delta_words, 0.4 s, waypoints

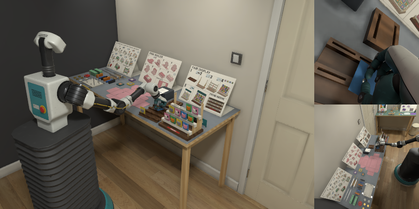R 14 974 1757, -8 99 -10, 74 13 66, 0, tips 18 34 106, 19 56 108, 6 44 67, -10 40 60, -21 39 54. Base. Camera 1798, 0 47 88, 100 0 0

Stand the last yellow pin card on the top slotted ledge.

R left 1 up 3 tipaway 0 close 1t501504498i501496498m500500497r500501498l500501498 B500500500
